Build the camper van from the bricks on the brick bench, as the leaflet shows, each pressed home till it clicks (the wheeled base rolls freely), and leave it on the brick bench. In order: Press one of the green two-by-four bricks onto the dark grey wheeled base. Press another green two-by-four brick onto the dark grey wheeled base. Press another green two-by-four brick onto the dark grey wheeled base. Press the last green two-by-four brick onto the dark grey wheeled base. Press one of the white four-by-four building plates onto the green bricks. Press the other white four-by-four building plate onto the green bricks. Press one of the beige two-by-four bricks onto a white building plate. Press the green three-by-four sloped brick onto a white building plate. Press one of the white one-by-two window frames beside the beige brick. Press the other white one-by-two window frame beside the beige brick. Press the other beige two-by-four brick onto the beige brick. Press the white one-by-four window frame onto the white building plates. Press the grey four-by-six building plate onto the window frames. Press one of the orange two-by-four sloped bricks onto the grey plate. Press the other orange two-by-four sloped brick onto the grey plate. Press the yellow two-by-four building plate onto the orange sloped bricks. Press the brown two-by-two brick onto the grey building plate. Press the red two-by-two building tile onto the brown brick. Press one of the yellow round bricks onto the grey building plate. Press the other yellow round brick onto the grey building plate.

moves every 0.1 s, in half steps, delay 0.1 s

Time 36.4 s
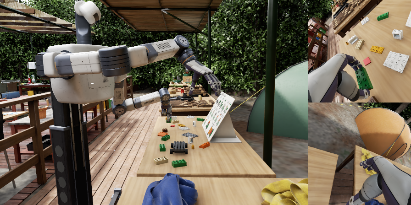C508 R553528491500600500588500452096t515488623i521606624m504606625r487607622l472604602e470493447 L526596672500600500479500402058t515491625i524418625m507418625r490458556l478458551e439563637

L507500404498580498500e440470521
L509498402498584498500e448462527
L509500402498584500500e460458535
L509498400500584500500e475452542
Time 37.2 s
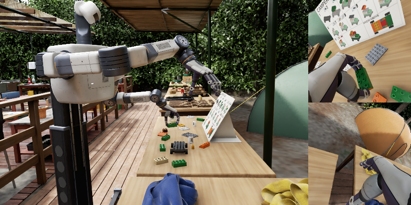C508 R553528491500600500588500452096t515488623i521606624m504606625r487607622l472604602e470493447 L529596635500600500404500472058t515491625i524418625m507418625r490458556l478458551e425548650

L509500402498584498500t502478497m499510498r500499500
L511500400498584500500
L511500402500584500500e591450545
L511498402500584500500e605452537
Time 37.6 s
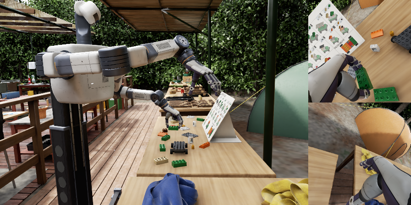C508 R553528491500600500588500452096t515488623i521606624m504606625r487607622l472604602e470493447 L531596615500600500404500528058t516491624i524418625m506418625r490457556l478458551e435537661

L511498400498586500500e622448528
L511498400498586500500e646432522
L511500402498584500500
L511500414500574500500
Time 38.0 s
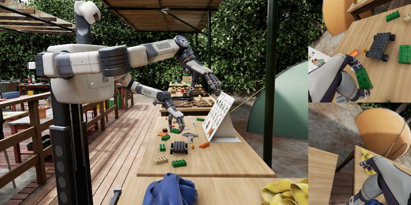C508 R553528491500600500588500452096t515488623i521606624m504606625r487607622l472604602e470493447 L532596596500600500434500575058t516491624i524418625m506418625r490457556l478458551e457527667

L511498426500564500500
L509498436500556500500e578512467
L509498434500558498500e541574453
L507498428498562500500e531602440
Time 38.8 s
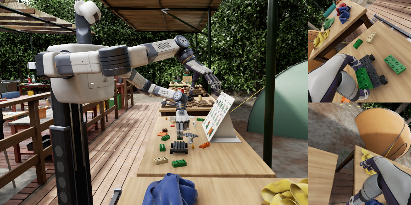C508 R553528491500600500588500452096t515488623i521606624m504606625r487607622l472604602e470493447 L535596569500600500508500600058t516491624i524418625m506418625r490457556l478458551e487535653

hold
hold
hold
L488510490
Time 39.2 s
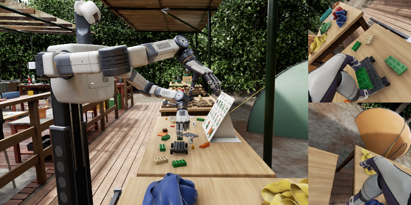C508 R553528491500600500588500452096t515488623i521606624m504606625r487607622l472604602e470493447 L535595567500600500513500599058t516491624i524418625m506418625r490457556l478458551e488536651

L476518478500498500500
L468524470
L474520472500498500500
L480518480500498500500
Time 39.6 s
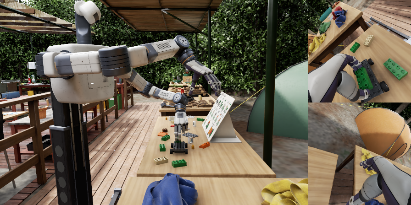C508 R553528491500600500588500452096t515488623i521606624m504606625r487607622l472604602e470493447 L532598564500600500512500599058t516491624i524418625m506418625r490457556l478458551e487538651

L488516488
L494514494
L498512498
hold
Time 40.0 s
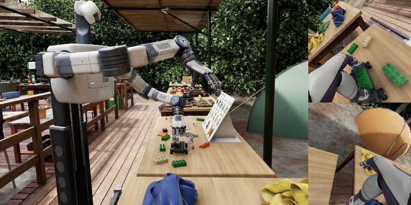C508 R553528491500600500588500452096t515488623i521606624m504606625r487607622l472604602e470493447 L529601561500600500511500599058t516491624i524418625m506418625r490457556l478458551e486541649

hold
hold
L500504500t502466494i498517498m500516497l500500501
L500506500t503454487i498524495m500522494
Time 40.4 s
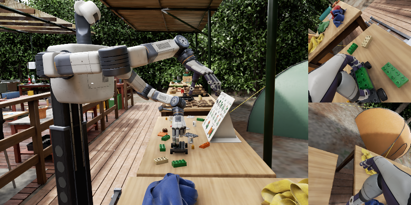C508 R553528491500600500588500452096t515488623i521606624m504606625r487607622l472604602e470493447 L529602561500600500511500599058t516491624i524418625m506418625r490457556l478458551e486541649

L500510500
L500516502t504453486i498525495m499524494
L500522502l501500499
L500526502
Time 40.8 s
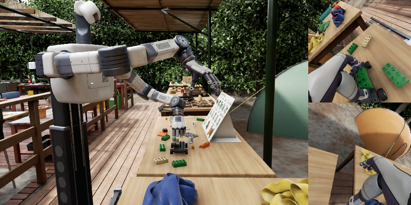C508 R553528491500600500588500452096t515488623i521606624m504606625r487607622l472604602e470493447 L529602561500600499511500599057t516490624i524418625m507418625r490457556l478458552e486542649

L500532504
L500532504
hold
hold
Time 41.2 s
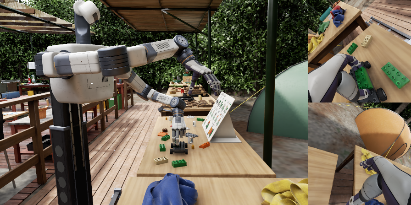C508 R552528491500600500588500452096t515488623i521606624m504606625r487607622l472604602e470493447 L529603561501600499511501599057t516490624i524418625m506418625r490457556l478458551e486542648

hold
R490502488 L500514506t502463492i498519497m500518496
R466502474 L500500506t500487499i499506500m500506499
R435502451 L500498504t500501500i500499500m500499500
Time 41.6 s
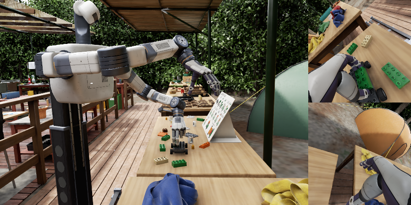C508 R552528490500600500588500452096t515488623i521606624m504606625r487607622l472604602e469493446 L529603561501600499511501599057t516490624i524419625m506418625r490457556l478458551e486542648

R411500435 L500494502t500503500i500497500m500497500
R389498420 L500478498t500504500i500495500m500495500
R381498418e403514405 L498462494500504500500t500515499i500483500m500483500r500501502l500502504
R379500416 L500458480500514500500t500518499i500481500m500480500r500502506l500501503
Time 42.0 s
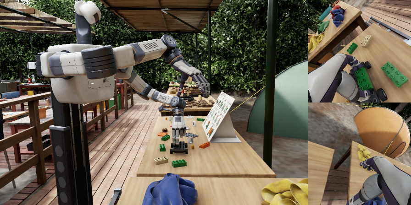C508 R537528479501600500588499452096t515488623i521606624m504606625r487607622l472604602e458494431 L529602561500600500511500599064t515494624i524415625m507415625r490457556l478458551e486541649

R381500418 L499466462500528500500t500513499i500487499m500487500r500501504l501502506
R381500416 L501478434500546500500t500504500l500501504
R381500416 L499490414500560500500r500500502l500500503
R379502414 L499496396500572500500l500500502
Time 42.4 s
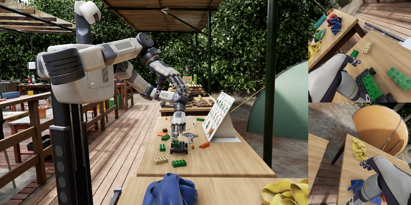C508 R514528463501600500588499452096t515488623i521606624m504606625r487607622l472604602e436497414 L529595555500600500527500596096t515510623i524400626m507398625r490459561l479461556e492543644

R379500414 L496498390500578500500t500499500r500500502
R379500414 L496498386500580500500t500499500r500500502l501501502
R381500416 L496498390500578500500r500500502
R381500418 L497498398500572500500r500500502
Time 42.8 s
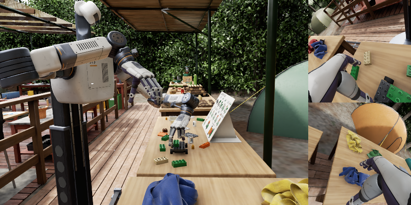C508 R490528446501600500588499452096t515488623i521606624m504606625r487607622l472604602e405497405 L528595534500600500570500571094t515509624i524402627m507398625r490459563l479461558e506551618

R379500418 L497498406500566500500
R379498418 L499498428500552498500r500501501
R379500416 L499498450500536498500r500501501
R379498416 L500500476500518500500
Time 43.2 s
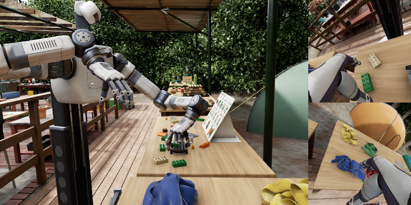C508 R468528430500600500588500452096t515488623i521606624m504606625r487607622l472604602e370494409 L528594516500600500594500534094t515509624i524402627m507398625r490459565l479461559e514549591

R381498418e351476592 L500502492500506500500
R387498422e375484594
R397500429 L500500502
R419502443
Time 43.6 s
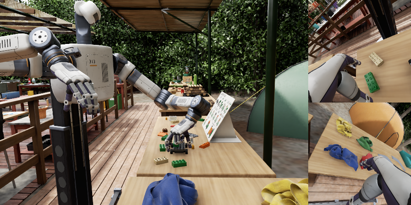C508 R445527415500600500588500452096t515488623i521606624m504606625r487607622l472604602e341490425 L528594513500600500596500526094t515509624i524402627m507398625r490460566l479461559e515548586

R445500461 L500500500
R472500478
hold
hold
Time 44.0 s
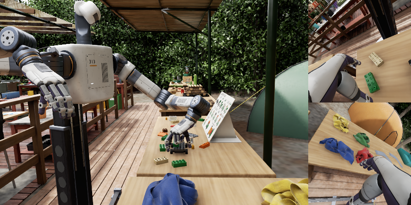C508 R433528406500600500588500452096t515488623i521606624m504606625r487607622l472604602e331488435 L528594513500600500596500526094t515509624i524402627m507398625r490460566l479461559e515548586

hold
L500512498t500493501i500506499m500505500
L500524498
L500542496500502500500t500494500m500505500
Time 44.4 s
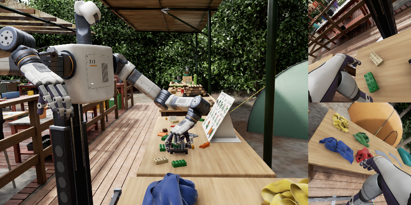C508 R433528406500600500588500452096t515488623i521606624m504606625r487607622l472604602e331488435 L528595513500600500596500527088t515505624i523405627m507400625r490460566l479461559e515548586

L500552496t500496500i500500499m500505500
L500560496t499499500i500498500m500501500
L498556498t500489501i500505500m500506500r500500499l500500499
L500546500t500499500i500499500m500501500r500500501l500499500
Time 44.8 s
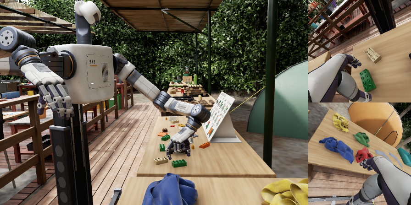C508 R433528406500600500588500452096t515488623i521606624m504606625r487607622l472604602e331488435 L528605512500600500597500526080t515501625i524407626m506405625r490460566l479461559e513550584

L500534500t500487500i500506500m500507500r500500499l500499499
Lt500504499i500498499m500501500r500500501l500500501
L500506500m499500500
Lm500498500
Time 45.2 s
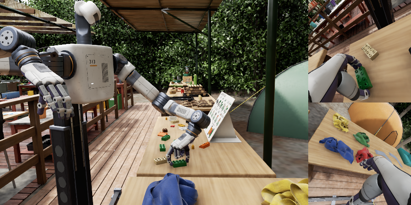C508 R433528406500600500588500452096t515488623i521606624m504606625r487607622l472604602e331488435 L528611512500600500597500526069t515494625i523410625m506410625r490460566l479461559e512552583

Lt500503500i500498500
hold
Lt500494500i500507500m500505500
Lt500495500i500507500
Li500506500m500505500
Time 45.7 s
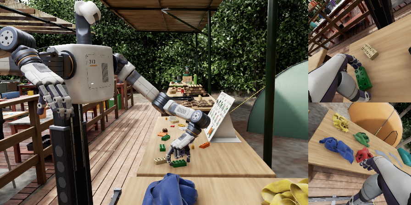C508 R433528406500600500588500452096t515488623i521606624m504606625r487607622l472604602e331488435 L528611512500600500597500526070t515496625i523411625m506410625r490460566l479461560e512552583

Lt500496500i500506500m500505500
Lt500496500i500506500m500505500
Lt500496500i500506500m500505500
Lt500501500i500500501m500505500
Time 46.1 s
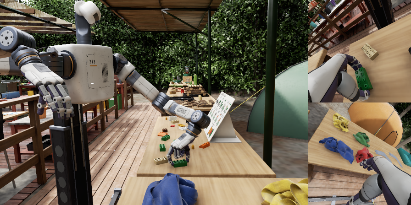C508 R433528406500600500588500452096t515488623i521606624m504606625r487607622l472604602e331488435 L528611512500600500597500526061t515493624i524417625m506416625r490460566l479461560e512552583

Lt500495500i500502500m500501500
Lt500486499i500506499m500504499r500500497l500500498
Lt501478498i499510499m500507498l501500497
L500498500t501478498i499510499m500509498r500500497
L500494500t502478498i499512499m500511498r500500497l501499497
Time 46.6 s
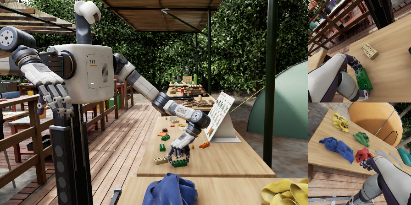C508 R433528406500600500588500452096t515488623i521606624m504606625r487607622l472604602e331488435 L528611512500600500597500526059t515492624i524418625m506417625r490460564l479461558e512552583

L500488500r500500497
L500480500r500500497l500500498
L500470500r500500497l500500498
L500460500
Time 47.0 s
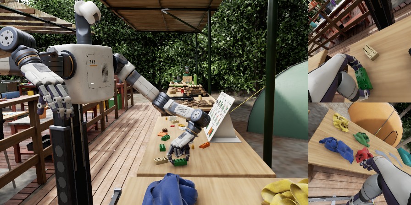C508 R433528406500600500588500452096t515488623i521606624m504606625r487607622l472604602e331488435 L528609512500600500597500526058t515491624i524418625m507418625r490460561l479460555e512551583

L500452500r500499497l500499498
L500452500
L500458500
L500468500r499499499l500499498
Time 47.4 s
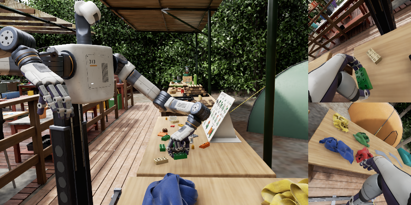C508 R433528406500600500588500452096t515488623i521606624m504606625r487607622l472604602e331488435 L528600512500600500597500526058t515491624i524418625m507418625r491459558l479460553e514550585

L500480500
hold
L500498500r500499499
hold
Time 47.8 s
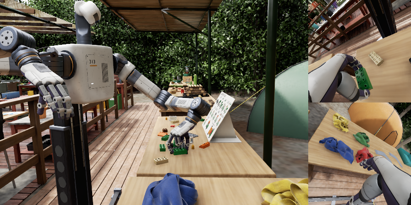C508 R433528406500600500588500452096t515488623i521606624m504606625r487607622l472604602e331488435 L528596512500600500597500526058t515491624i524418625m507418625r490458557l478459551e515549585

hold
L502498514500488500500
L506496534500472500500
L513494562500452500500
L517492584500436500500
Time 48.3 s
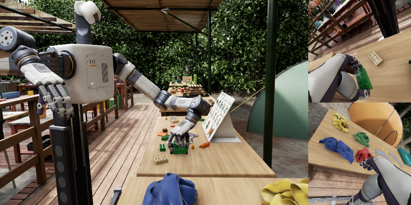C508 R433528406500600500588500452096t515488623i521606624m504606625r487607622l472604602e331488435 L528596515500600500594500533058t515491624i524418625m507418625r490458556l478459551e514549589

L519490598500422502500
L519488604500418502500
L519490606500416500500
L519492604500416500500
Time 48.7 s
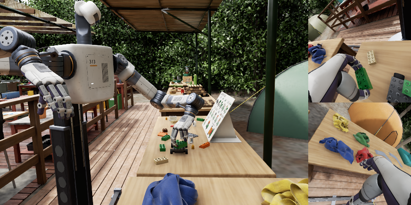C508 R433528406500600500588500452096t515488623i521606624m504606625r487607622l472604602e331488435 L532594532500600500569500573058t515491624i524418625m507418625r490458556l478459551e507551614

L517496594500424500500
L517498582500436500500
L513506556500456500500
L506510534500472500500
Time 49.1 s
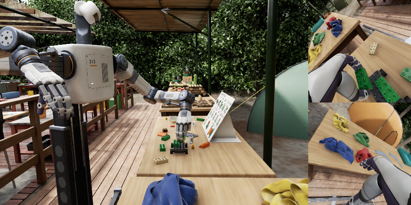C508 R433528406500600500588500452096t515488623i521606624m504606625r487607622l472604602e331488435 L535592550500600500525500597058t515491624i524418625m507418625r490458556l478459551e496546638

L502510514
hold
hold
hold
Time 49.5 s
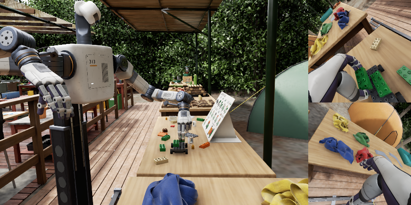C508 R433528406500600500588500452096t515488623i521606624m504606625r487607622l472604602e331488435 L536594555500600500513500599058t515491624i524418625m507418625r490458556l478459551e493544643

L504508516500496500500
L510516532500494500500
L508526534500494500500
L502530522500496500500
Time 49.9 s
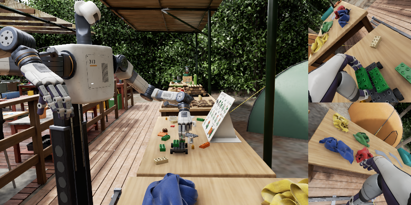C508 R433528406500600500588500452096t515488623i521606624m504606625r487607622l472604602e331488435 L537596559500600500510500599058t515491624i524418625m507418625r490458556l478459551e492543644

L496530508
L496526502
L496520500
L496514500
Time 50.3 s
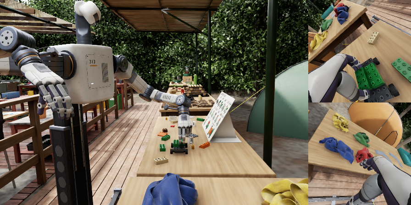C508 R433528406500600500588500452096t515488623i521606624m504606625r487607622l472604602e331488435 L537601560500600500509500600058t515491624i524418625m507418625r490458556l478459551e490543645

L498506500
hold
hold
hold
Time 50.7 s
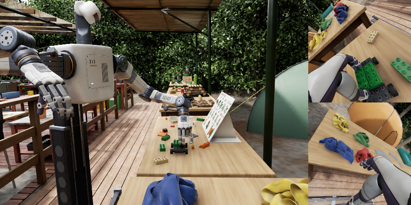C508 R433528406500600500588500452096t515488623i521606624m504606625r487607622l472604602e331488435 L536602560500600500509500600058t515491624i524418625m507418625r490458556l478459551e489544645

L500504500t503466494i498518498m499516497l500500501
L500506500t504454488i498524496m499522494r500499500
L500510500t504453487m499522494
L500516500t505452486i498525495m499523494
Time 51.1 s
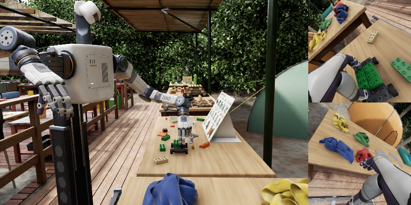C508 R432528406500600500588500452096t515488623i521606624m504606625r487607622l472604602e331488435 L536602560500600500509500600057t515491624i524419625m506419625r490457556l478459551e489544645

L500522502l500500499
L500526502
L500532502
L502532502
